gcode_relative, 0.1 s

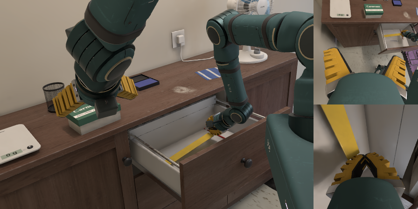R 308 -668 66, 54 -55 -64, 45 -45 77, 0. L 519 10 499, 36 -65 -67, -86 -51 3, 87. Camera 308 532 734, 17 -89 -42, -99 -15 -8

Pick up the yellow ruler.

T1 G91 G1 X0.4 Y-0.1 Z0.7 A0.0 B0.0 C0.0 S0.2
T2 G91 G1 X0.0 Y0.0 Z0.0 A0.0 B0.0 C0.0 S87.0
